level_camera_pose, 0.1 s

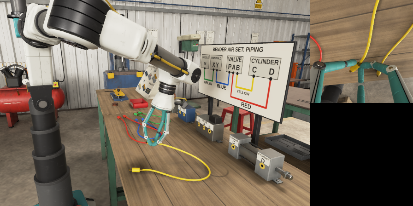R -6 345 679, -23 97 0, -34 -8 -94, 6, tips 0 -20 198, 2 2 199, -6 2 200. Camera 419, 0 27 96, 100 0 0
R499586420477597500466492406006t500500500i500500500m500500500

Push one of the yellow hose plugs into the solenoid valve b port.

R506584427486599503431493428020t500518495i477487488m527486486
